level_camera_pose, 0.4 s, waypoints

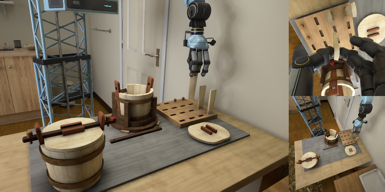R 258 215 998, 3 100 -5, 19 -5 -98, 8, tips 0 -17 177, 30 37 178, 0 14 178, -30 36 178. Base. Camera 471, 1 34 94, 100 -3 0
R565554500503600495519495402008t500500500i500500500m500500500r500500500 B500500500

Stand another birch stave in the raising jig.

R545531497500600498450498413000t500505498i500500501m500493497r500501500
